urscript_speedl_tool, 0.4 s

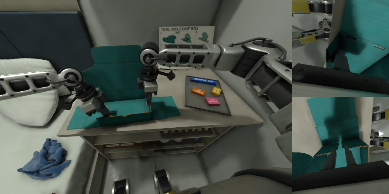R 12 337 319, 0 100 1, 15 1 -99, 25. L -163 371 243, 39 91 -12, -15 19 97, 0. Base. Head -11 46. Camera 415, 0 72 70, 100 0 0

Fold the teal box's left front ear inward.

speedl(in_tool([-0.002, -0.001, 0.001, 0.00, -0.01, 0.00]), a=5) # right
rq_move(191) # right
speedl(in_tool([-0.006, -0.015, 0.007, 0.02, -0.01, -0.01]), a=5) # left
rq_move(254) # left
set_base([0.000, 0.000, 0.000])
set_head([0.00, 0.00])
